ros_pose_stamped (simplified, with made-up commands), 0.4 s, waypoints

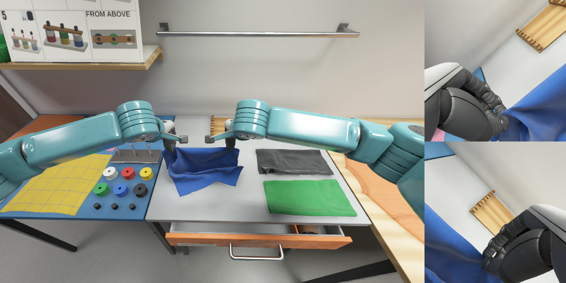R 554 -59 896, 2 0 -100, 100 4 2, 0, tips 16 43 123, 21 55 125, 5 53 123. L 548 136 895, 2 0 -100, -100 -3 -2, 0, tips 16 -42 122, 21 -57 125, 4 -57 124. Base. Head 0 45. Camera 179 0 1293, 71 0 -71, 0 -100 0
right_pose: {position: {x: 0.5535, y: -0.0592, z: 0.8957}, orientation: {x: 0.694, y: 0.720, z: 0.007, w: 0.010}}
right_gripper: {position: 0.0000}
right_thumb: {thumb_x: 0.0160, thumb_y: 0.0430, thumb_z: 0.1225}
right_index: {index_x: 0.0213, index_y: 0.0550, index_z: 0.1247}
right_middle: {middle_x: 0.0048, middle_y: 0.0532, middle_z: 0.1235}
left_pose: {position: {x: 0.5478, y: 0.1363, z: 0.8954}, orientation: {x: -0.719, y: 0.695, z: -0.009, w: 0.007}}
left_gripper: {position: 0.0000}
left_thumb: {thumb_x: 0.0164, thumb_y: -0.0422, thumb_z: 0.1225}
left_index: {index_x: 0.0213, index_y: -0.0568, index_z: 0.1246}
left_middle: {middle_x: 0.0041, middle_y: -0.0570, middle_z: 0.1237}
base: {forward: 0.0000, left: 0.0000, turn_left: 0.000}
head: {pan: 0.001, tilt: 0.785}

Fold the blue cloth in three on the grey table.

right_pose: {position: {x: 0.5503, y: -0.0626, z: 0.9313}, orientation: {x: 0.699, y: 0.715, z: 0.012, w: 0.014}}
right_gripper: {position: 0.0001}
right_thumb: {thumb_x: 0.0168, thumb_y: 0.0533, thumb_z: 0.1186}
right_index: {index_x: 0.0200, index_y: 0.0474, index_z: 0.1217}
right_middle: {middle_x: 0.0048, middle_y: 0.0518, middle_z: 0.1227}
left_pose: {position: {x: 0.5479, y: 0.1328, z: 0.9311}, orientation: {x: -0.714, y: 0.700, z: -0.015, w: 0.013}}
left_thumb: {thumb_x: 0.0165, thumb_y: -0.0517, thumb_z: 0.1188}
left_index: {index_x: 0.0205, index_y: -0.0492, index_z: 0.1218}
left_middle: {middle_x: 0.0042, middle_y: -0.0550, middle_z: 0.1228}
base: {forward: 0.0001, left: 0.0000, turn_left: 0.000}
head: {pan: 0.003, tilt: 0.784}
